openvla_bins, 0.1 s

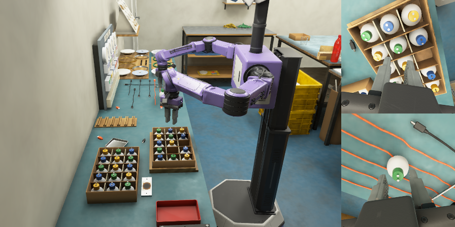R -54 -183 1978, -1 90 44, -67 -33 66, 40. L 3 32 1379, -1 90 44, 87 23 -44, 27. Base. Camera 778, 1 -90 -44

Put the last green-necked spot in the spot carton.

128 128 128 128 128 128 108 128 128 128 128 128 128 72 128 128 128
